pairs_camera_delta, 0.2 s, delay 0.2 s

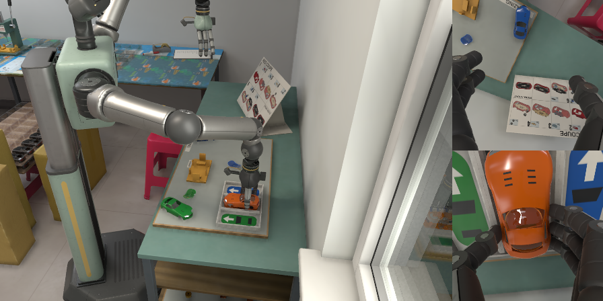R 84 182 1431, -2 81 59, 14 -58 80, 52, tips 0 -38 144, 23 31 146, 0 32 146, -23 32 146. L -102 -452 1664, -2 85 52, -25 -51 83, 103, tips 0 61 145, 23 -60 147, 0 -60 147, -23 -102 129. Base. Camera 995, 2 -83 -55

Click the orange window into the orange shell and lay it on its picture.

R: position x=+0 y=+3 z=+2 rotation rx=+0.0 ry=+0.1 rz=-0.1 grip=-15 thumb thumb_x=+0 thumb_y=+27 thumb_z=-7 index index_x=+0 index_y=-14 index_z=-3 middle middle_x=+0 middle_y=-15 middle_z=-3 ring ring_x=+0 ring_y=-15 ring_z=-3 | L: position x=-1 y=-1 z=+0 grip=+1 thumb thumb_x=+0 thumb_y=+1 thumb_z=+0 index index_x=+0 index_y=+0 index_z=+0 middle middle_x=+0 middle_y=+0 middle_z=+0 ring ring_x=+0 ring_y=+1 ring_z=+1 | base forward=+0 left=+0 turn_left=+0.0
